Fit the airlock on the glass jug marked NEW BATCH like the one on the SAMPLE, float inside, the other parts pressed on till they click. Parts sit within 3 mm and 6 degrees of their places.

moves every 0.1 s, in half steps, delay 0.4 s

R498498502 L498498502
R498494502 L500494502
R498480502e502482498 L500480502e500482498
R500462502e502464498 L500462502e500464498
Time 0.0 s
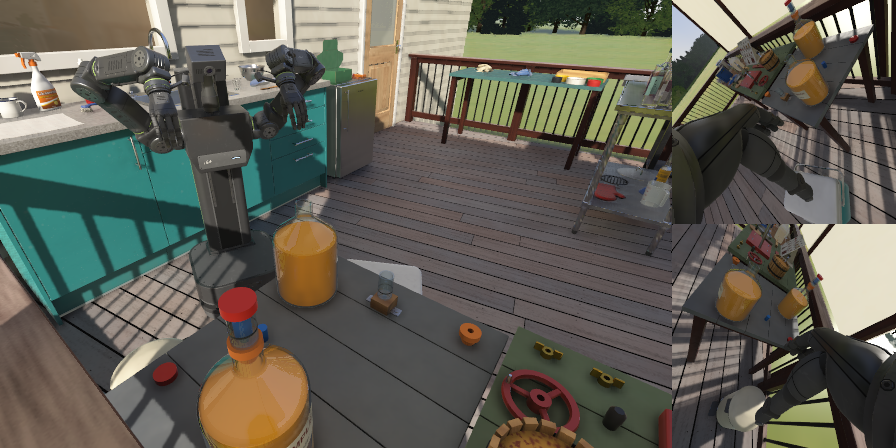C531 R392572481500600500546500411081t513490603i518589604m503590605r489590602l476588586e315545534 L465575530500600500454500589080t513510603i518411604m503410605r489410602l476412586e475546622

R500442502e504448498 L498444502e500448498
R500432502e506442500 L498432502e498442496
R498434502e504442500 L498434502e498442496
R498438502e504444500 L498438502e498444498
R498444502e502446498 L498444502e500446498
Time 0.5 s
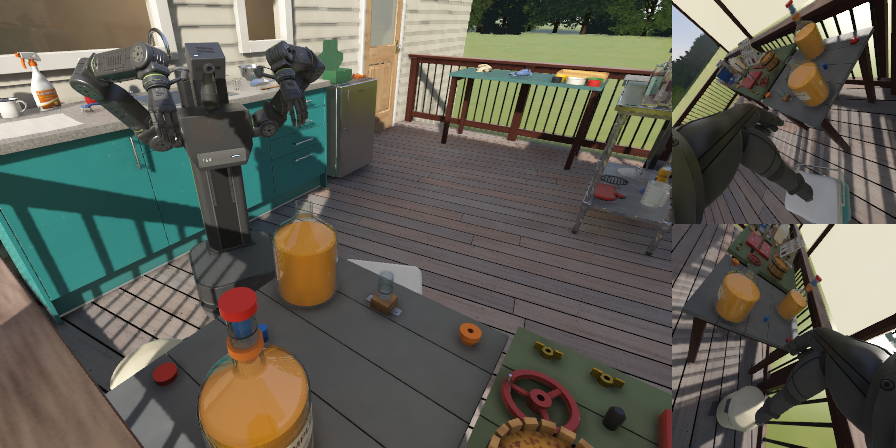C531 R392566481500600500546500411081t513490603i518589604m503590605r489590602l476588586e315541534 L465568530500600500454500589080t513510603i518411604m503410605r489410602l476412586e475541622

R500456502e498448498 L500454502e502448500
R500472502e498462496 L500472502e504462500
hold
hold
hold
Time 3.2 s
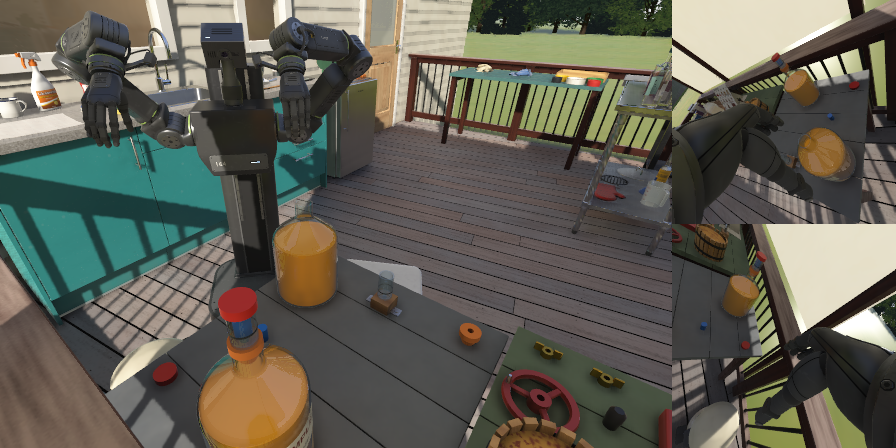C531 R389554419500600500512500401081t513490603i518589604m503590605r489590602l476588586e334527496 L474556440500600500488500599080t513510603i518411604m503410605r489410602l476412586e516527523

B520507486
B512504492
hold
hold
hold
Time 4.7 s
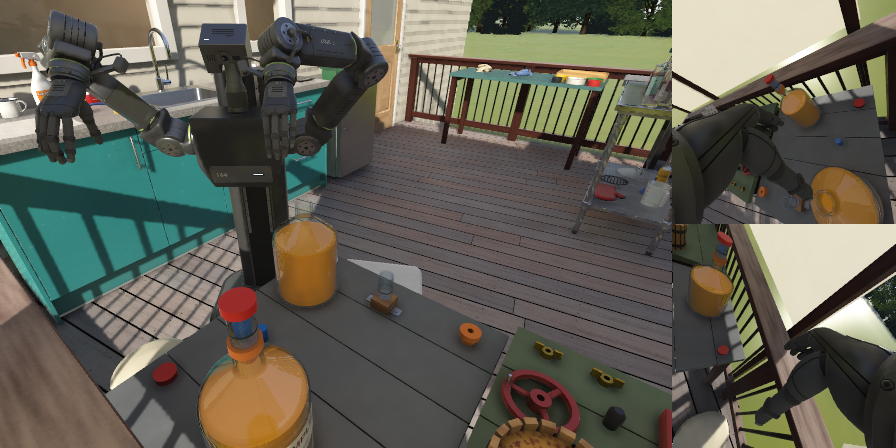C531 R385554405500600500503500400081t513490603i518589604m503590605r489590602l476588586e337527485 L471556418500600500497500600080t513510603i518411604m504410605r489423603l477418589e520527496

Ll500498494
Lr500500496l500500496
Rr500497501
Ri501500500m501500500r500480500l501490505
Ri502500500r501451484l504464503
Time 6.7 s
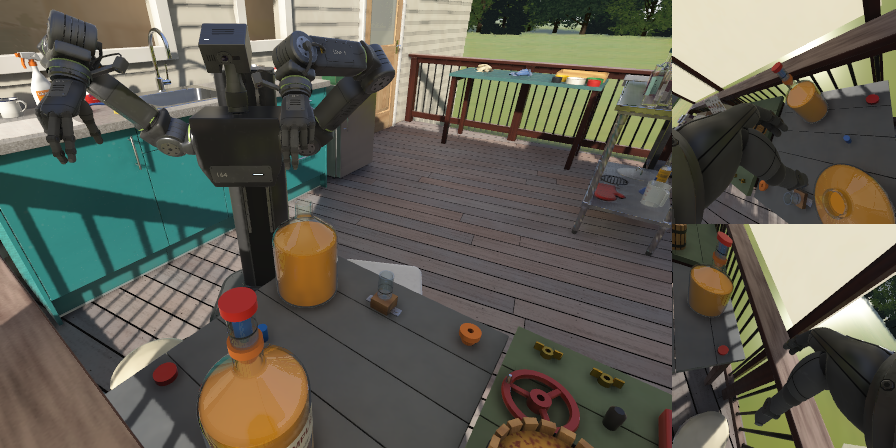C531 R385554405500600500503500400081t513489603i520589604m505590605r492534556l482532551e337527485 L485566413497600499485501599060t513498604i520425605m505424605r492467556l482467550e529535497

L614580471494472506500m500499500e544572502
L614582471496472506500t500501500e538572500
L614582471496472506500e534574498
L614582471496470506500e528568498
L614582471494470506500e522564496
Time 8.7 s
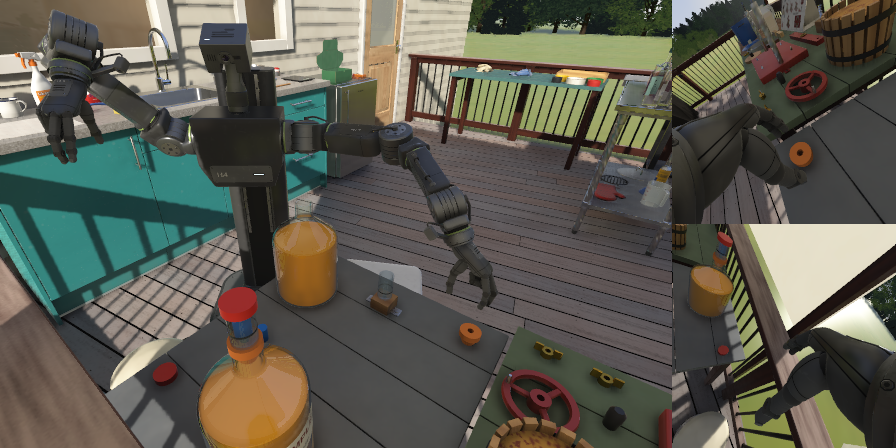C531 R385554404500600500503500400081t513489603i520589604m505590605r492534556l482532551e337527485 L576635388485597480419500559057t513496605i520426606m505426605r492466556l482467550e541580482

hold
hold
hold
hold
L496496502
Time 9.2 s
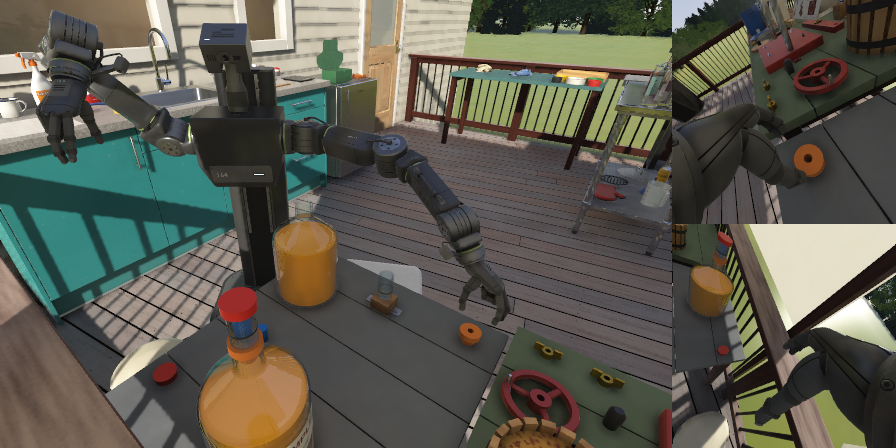C531 R385554405500600500503500400081t513489603i520589604m505590605r492534556l482532551e337527485 L580640387486597479417500556057t513496605i520426606m505426605r492466556l482467550e539584479

L494494502
L494494504
L496494504
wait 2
L492510498
L486524492
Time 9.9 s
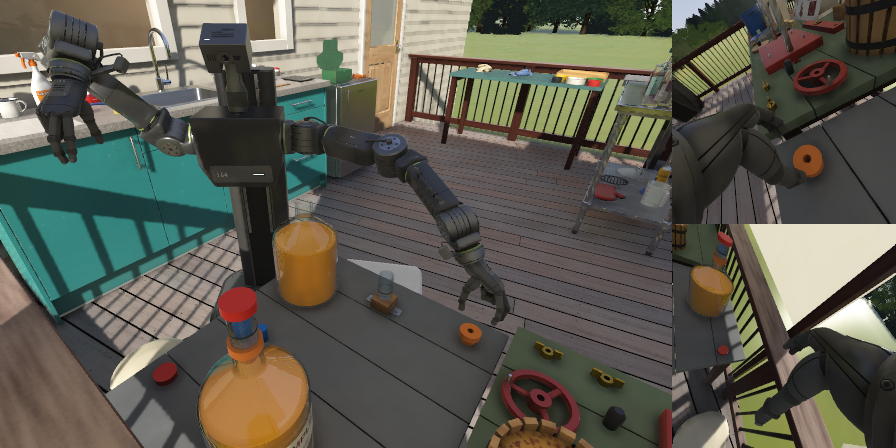C531 R385554405500600500503500400081t513489603i520589604m505590605r492534556l482532551e337527485 L579640387486597479417500555057t513496605i520426606m505426605r492466556l482467550e539583479

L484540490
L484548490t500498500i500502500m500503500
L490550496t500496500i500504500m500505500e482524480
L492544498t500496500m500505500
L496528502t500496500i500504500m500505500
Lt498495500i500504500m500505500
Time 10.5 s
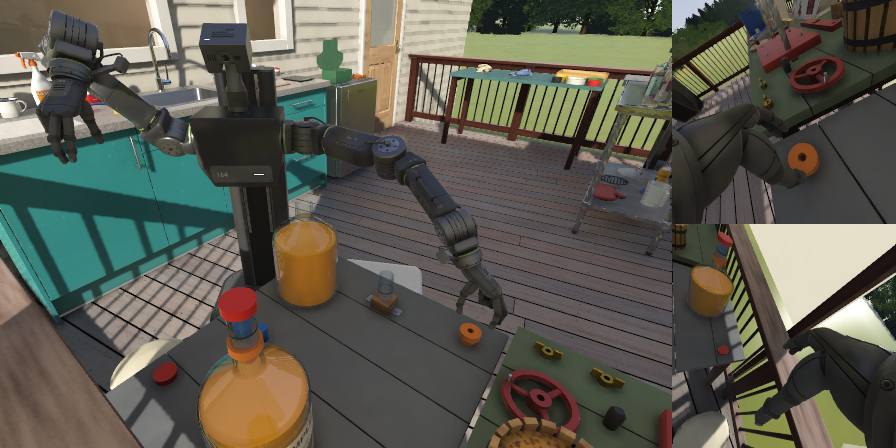C531 R385554405500600500503500400081t513489603i520589604m505590605r492534556l482532551e337527485 L578644385486597479417500556057t513496605i520426606m505426605r492466556l482467550e538586477

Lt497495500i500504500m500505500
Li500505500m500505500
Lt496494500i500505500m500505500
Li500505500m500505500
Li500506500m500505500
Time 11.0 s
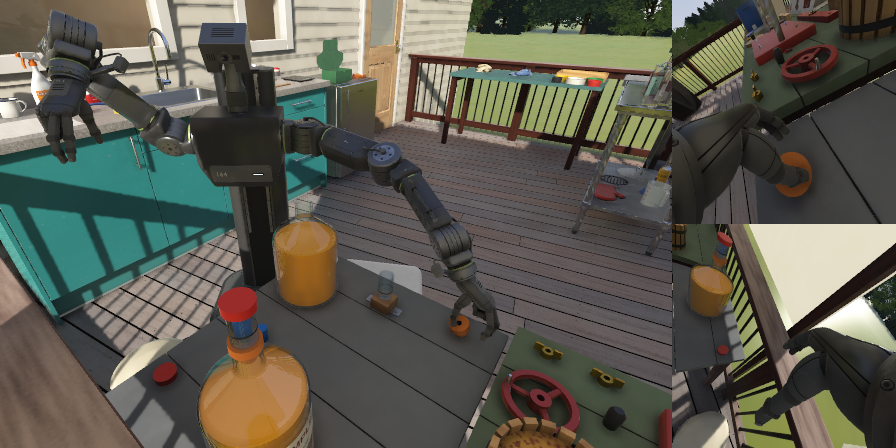C531 R384554405500600500503500400081t513489603i520589604m505590605r492534556l482532551e337527485 L576650385485597479417499555050t517496605i520432606m505433605r492466556l482467550e536588475

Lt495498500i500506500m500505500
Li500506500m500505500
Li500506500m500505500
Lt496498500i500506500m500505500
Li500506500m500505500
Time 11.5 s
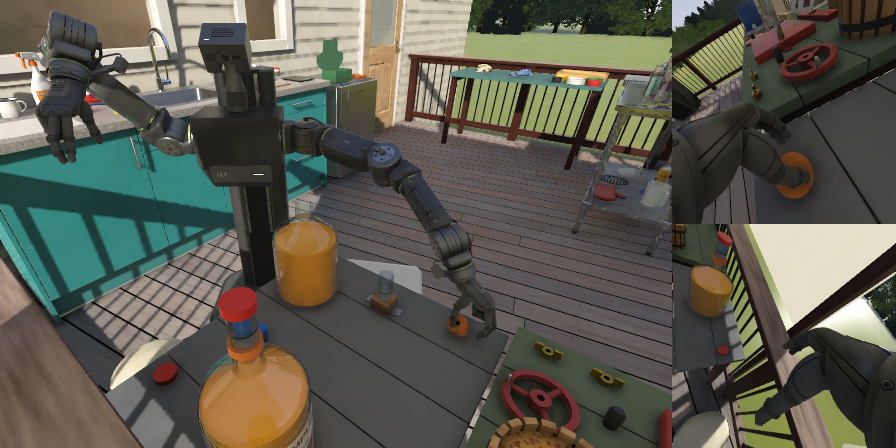C531 R384554405500600500503500400081t513489603i520589604m505590605r492534556l482532551e337527485 L576651385485597479417499555043t517497604i520441606m505442605r492466556l482467550e536588475

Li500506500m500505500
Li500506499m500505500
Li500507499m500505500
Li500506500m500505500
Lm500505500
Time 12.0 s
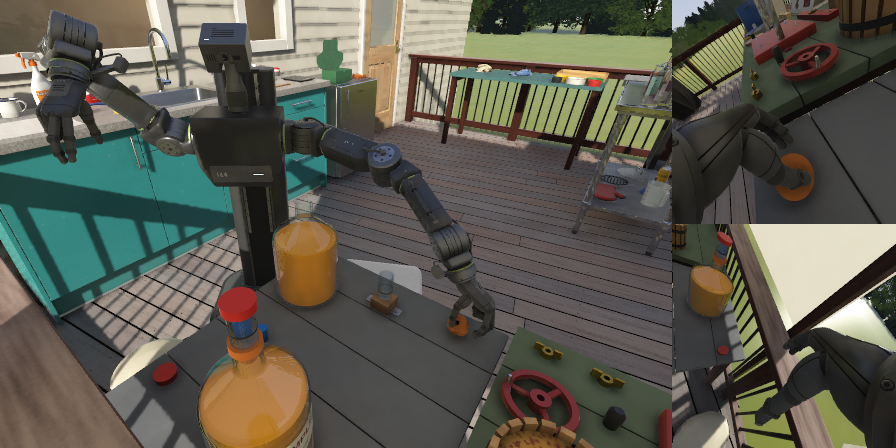C531 R385554405500600500503500400081t513489603i520589604m505590605r492534556l482532551e337527485 L576651385485597479417499555038t517499604i520449606m505449605r492466556l482467550e536589475

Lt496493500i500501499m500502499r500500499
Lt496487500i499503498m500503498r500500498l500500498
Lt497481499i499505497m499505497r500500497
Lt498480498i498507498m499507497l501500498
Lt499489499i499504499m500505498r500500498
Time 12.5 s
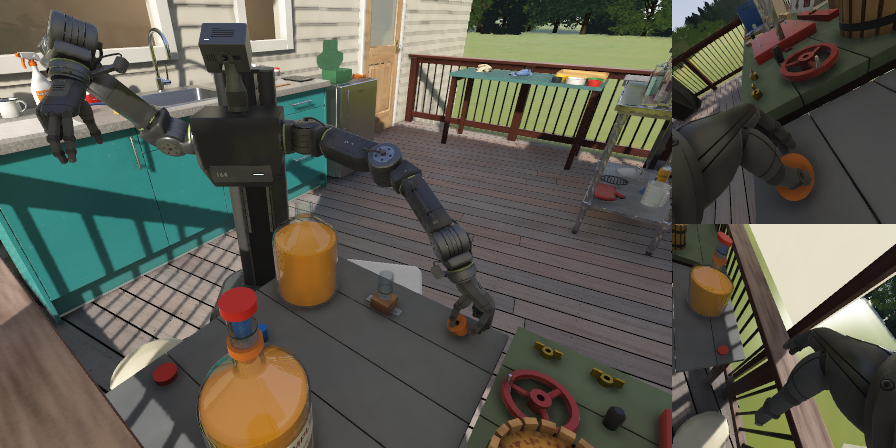C531 R385554405500600500503500400081t513489603i520589604m505590605r492534556l482532551e337527485 L576651385485597479417499555030t517499604i520457606m505456606r492466556l482467550e536589475

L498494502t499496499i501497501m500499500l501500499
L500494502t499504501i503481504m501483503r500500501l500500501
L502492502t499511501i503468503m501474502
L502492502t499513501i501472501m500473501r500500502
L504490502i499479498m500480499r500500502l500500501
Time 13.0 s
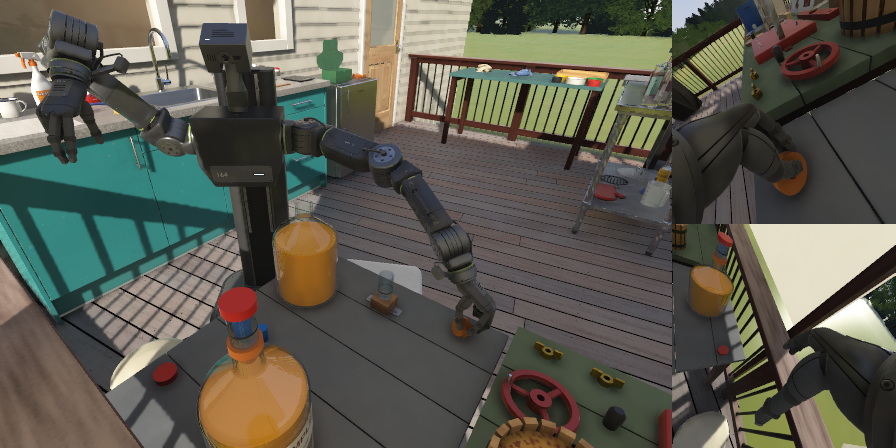C531 R385554405500600500503500400081t513489603i520589604m505590605r492534556l482532551e337527485 L577651385486597479417500555011t514484604i519462604m505459604r492466553l483467548e536589475

L504488502l500500501
L504488504i499495499
L504486504
L504478506
L502466508
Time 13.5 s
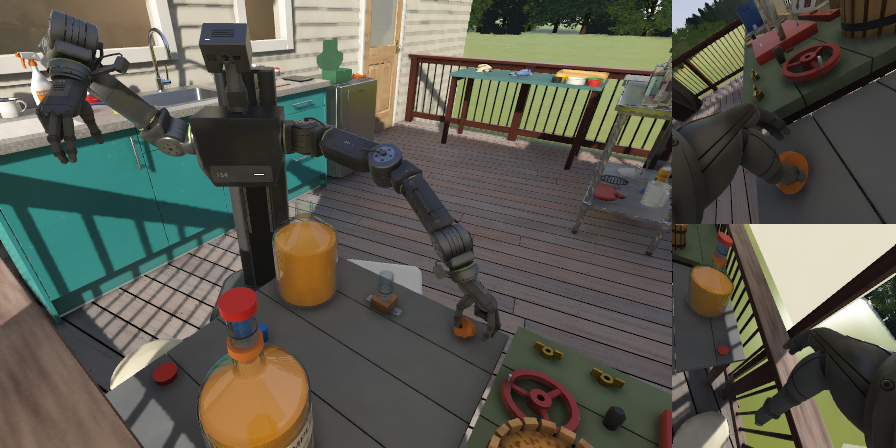C531 R385554405500600500503500400081t513489603i520589604m505590605r492534556l482532551e337527485 L578650385486597479417500556057t513496605i520426606m506427606r492466555l482467549e536589475

L502458516
L500458526
L502460534
L502466542
L504474544
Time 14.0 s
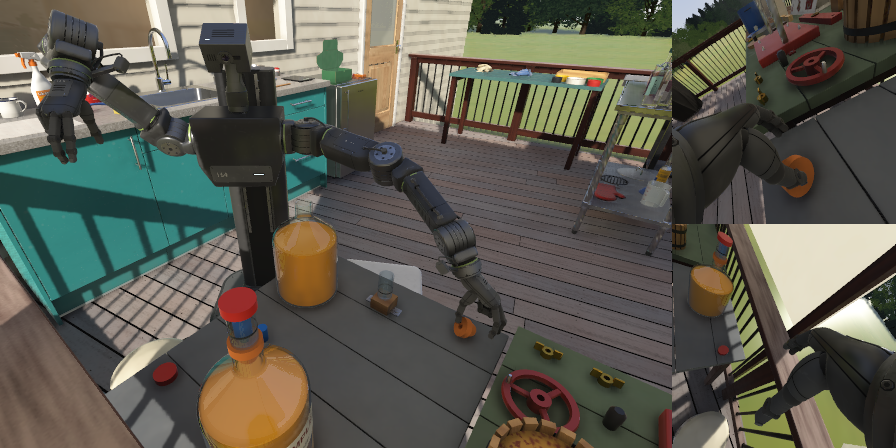C531 R385554404500600500503500400081t513489603i520589604m505590605r492534556l482532551e337527485 L579646386486597479417500556059t513497605i520425605m506425605r492466556l482467550e537586476

L504480544
L502486534
L500492522
hold
hold
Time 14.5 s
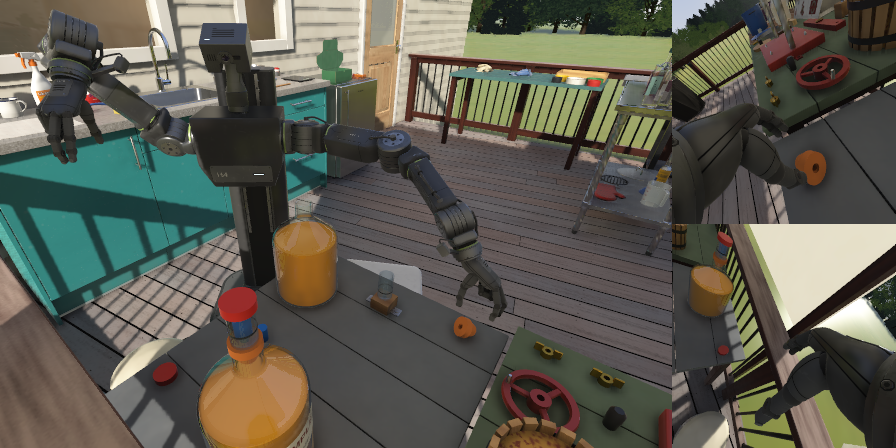C531 R385554405500600500503500400081t513489603i520589604m505590605r492534556l482532551e337527485 L580640392486597479417500555059t513497605i520425605m506425605r492466556l482467550e544581486

hold
hold
L496496500502506496500t500502500i500498500m500498500
L494496498504514492500
L490494494506524486500
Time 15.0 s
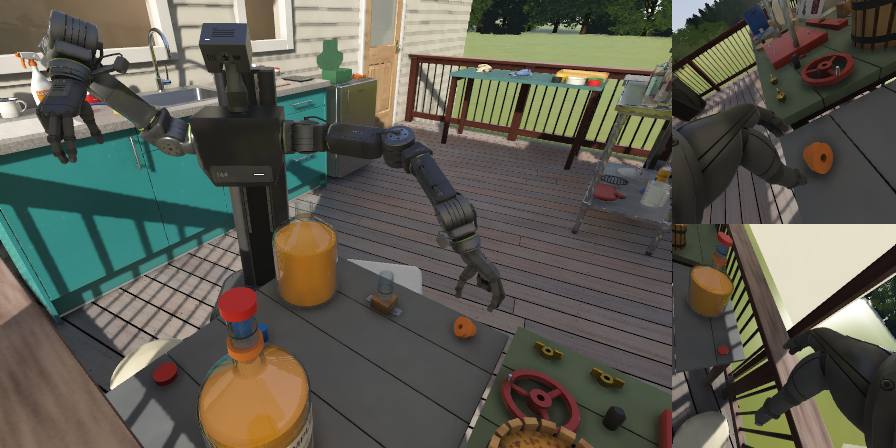C531 R385554404500600500503500400081t513489603i520589604m505590605r492534556l482532551e337527485 L580639395486597479417500555059t513497605i520425605m506425605r492466556l482467550e546580489

L488494492510532482500
L488492492512536478500
L486492490512540476500
L486492490512540476500
L486494490512540476500
L486494492514540476500
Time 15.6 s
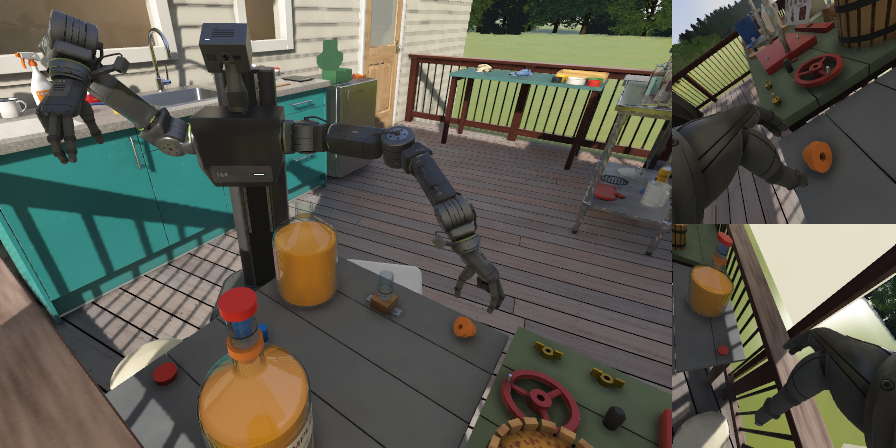C531 R385554405500600500503500400081t513489603i520589604m505590605r492534556l482532551e337527485 L579638394492599486427504568062t513498605i520423605m506423605r492466556l482467550e545580488

L486492492514542476500
L486492490512542476500
L486492490512540476500e490496484
L486494492512540476500e490492484
L486494492512540476500e490494486
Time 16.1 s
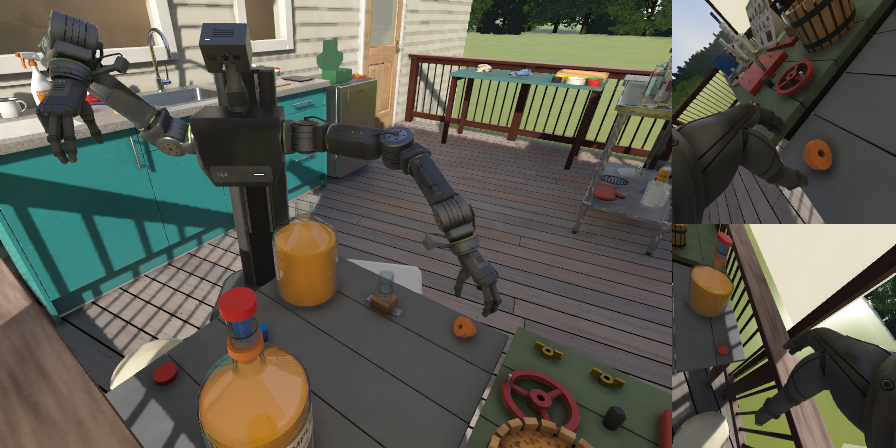C531 R385554405500600500503500400081t513489603i520589604m505590605r492534556l482532551e337527485 L577637392506600496451507587062t513498605i520423605m506423605r492466556l482467550e544580486

L484494492512540478500
L486494492512538478500
L488494494510532482500
L490496496508524486500
L492496500506516492500
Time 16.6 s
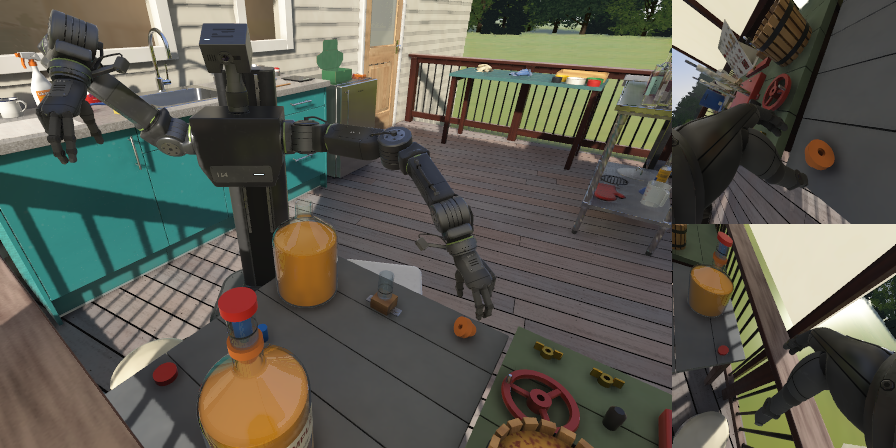C531 R385554405500600500503500400081t513489603i520589604m505590605r492534556l482532551e337527485 L575636390522597500479505598062t513498605i520423605m506423605r492466556l482467550e542580484

hold
hold
hold
hold
L498512502
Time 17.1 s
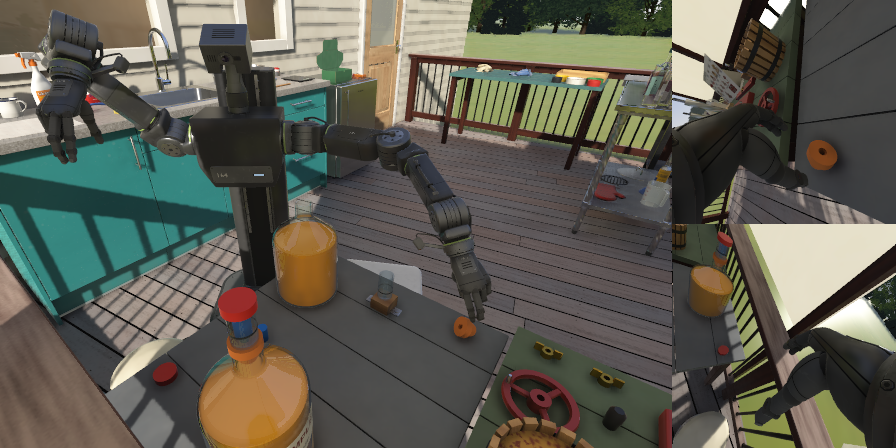C531 R385554405500600500503500400081t513489603i520589604m505590605r492534556l482532551e337527485 L574636389531595501495500600062t513498605i520423605m506423605r492466556l482467550e542580483

L496528502
L496542504
L496550504
L496552504
L498552504t500499500i500503500m500503500
L500548504t500497500i500505500m500505500
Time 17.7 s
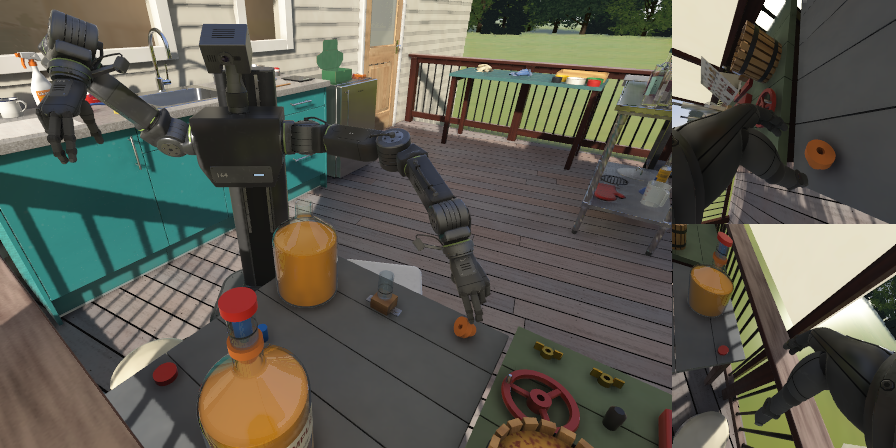C531 R385554405500600500503500400081t513489603i520589604m505590605r492534556l482532551e337527485 L574639389531595502496500600062t513498605i520423605m506423605r492466556l482467550e541581482

L502542504i500505500
L500528504t500497500i500505500m500505500
L498514502t500497500i500505500m500505500
Li500505500m500505500
Lt500497500i500505500m500505500
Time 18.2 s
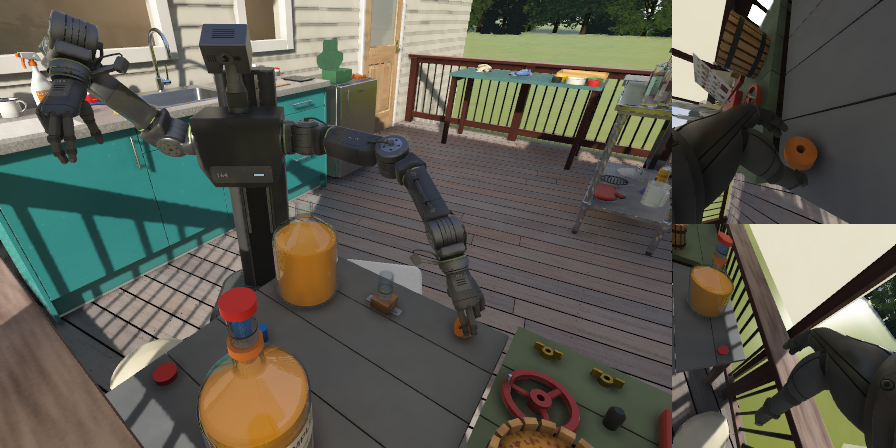C531 R385554405500600500503500400081t513489603i520589604m505590605r492534556l482532551e337527485 L574650389531595502496500600056t513496605i520427605m506427605r492466556l482467550e540586481

Lt500497500i500505500m500505500
Lt500497500i500505500m500505500
Lt500497500i500505500m500505500
Lt500501500i500505500m500505500
Lt500498500i500501500m500501500
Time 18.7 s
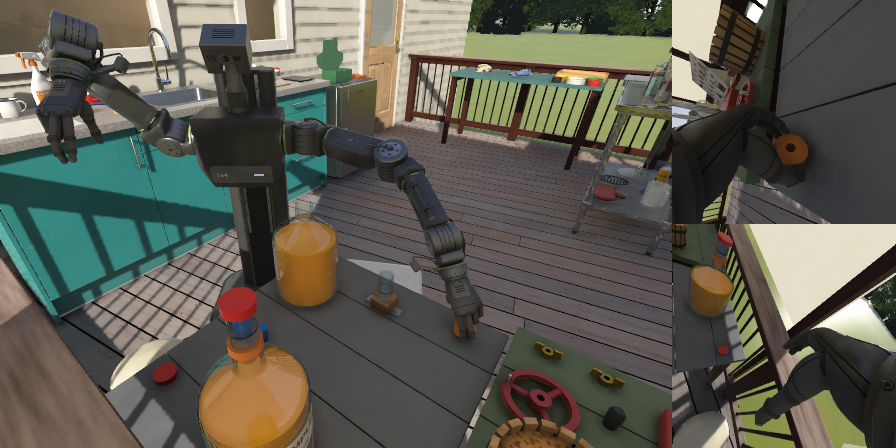C531 R385554405500600500503500400081t513489603i520589604m505590605r492534556l482532551e337527485 L574652389531595501496500600047t513493605i520434605m506434605r492466556l482467550e540587480

Lt500490499i500502499m500503498r500500498l500500499
Lt501483498i499504499m499504498l501500498
Lt501484498i499506499m499506498r500500497
Lt501484498i499509499m499509498l501500498
Li499510498m500510498r500500498l500500498
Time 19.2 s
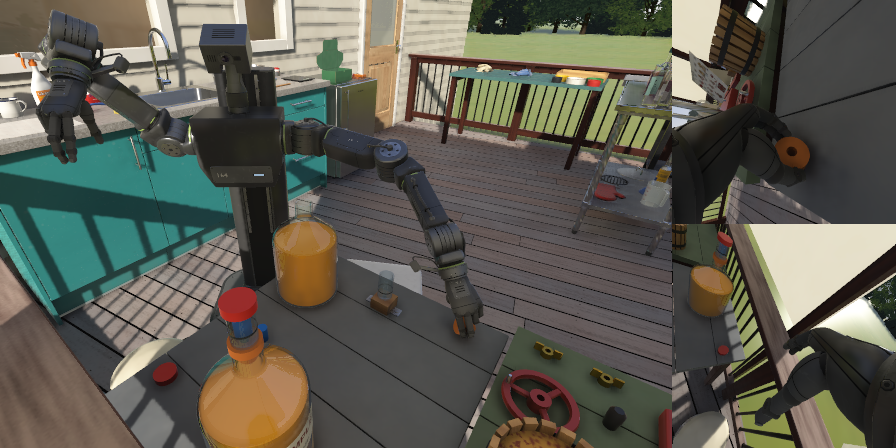C531 R385554405500600500503500400081t513489603i520589604m505590605r492534556l482532551e337527485 L574652389531595502496500600042t513493605i520438605m506438606r492466556l482467550e540587480

Lr500500498l500500498
Lr500500498l500500498
L498496502498498500500
L500486502498496502500t500484498r500500498l500499498
L500476504494492506500
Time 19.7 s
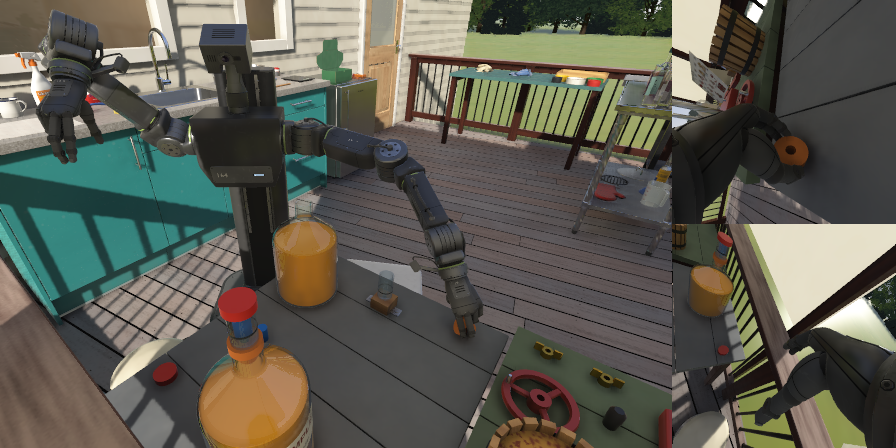C531 R385554405500600500503500400081t513489603i520589604m505590605r492534556l482532551e337527485 L574652389531595502496500600038t513490604i520439605m505439605r492466552l483467547e540587480

L500474504490486514500
L500478504486480522500i500507499r500499498l500499499
L502482504484474528500
L502484504482472530500
L502486504480470530500e510496512
